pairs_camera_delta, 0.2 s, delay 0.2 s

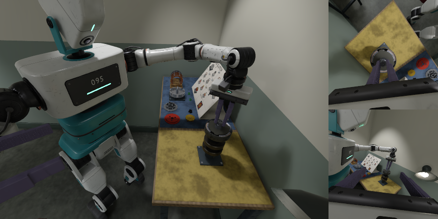R -233 72 306, 76 -33 56, 65 35 -67, 128. L 231 48 619, -1 80 61, -84 -34 43, 21. Base. Camera 649, 1 -79 -61

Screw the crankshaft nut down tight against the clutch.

R: position x=+0 y=+0 z=+0 | L: position x=+1 y=+0 z=+2 rotation rx=-0.5 ry=+42.9 rz=+32.4 grip=-21
